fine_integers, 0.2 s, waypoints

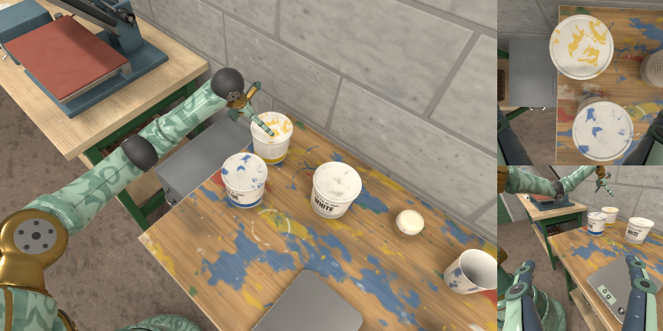R 382 -82 1125, -19 95 -25, 97 22 7, 83, tips 0 -50 96, 0 49 97. L 407 521 1084, 27 27 -92, 69 -73 -1, 83, tips 0 73 79, 0 -73 80. Camera 401 -22 1684, -1 56 -83, 100 -2 -2
38204,-8163,112530,-11760,-15469,-9926,8320,0,-4950,9645,0,4899,9687,40668,52098,108440,-27348,-10901,-5385,8320,0,7320,7894,0,-7298,7977

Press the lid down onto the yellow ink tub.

38309,-8111,112517,-11757,-15470,-9922,8320,0,-4950,9645,0,4898,9687,39892,51203,109197,-27377,-10902,-5270,8320,0,7360,7860,0,-7389,7898
